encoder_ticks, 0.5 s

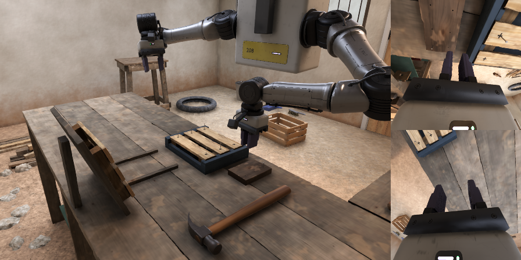R joints 57 67 -48 127 -88 87 -15, 419 -279 276, 12 32 -94, 94 -34 0, 48. L joints 65 47 -90 126 -115 84 74, 374 166 92, 0 -3 -100, -11 -99 3, 16. Torso joints 384. Base. Camera 1063 655 493, -62 -67 -40, -73 68 -1
2697,2810,1506,3488,1047,3041,1879,48,2790,2579,1019,3485,745,3003,2894,16,384,0,0,2048

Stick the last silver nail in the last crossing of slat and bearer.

2698,2810,1506,3487,1047,3043,1879,48,2756,2681,976,3495,693,2939,2829,16,383,0,0,2048
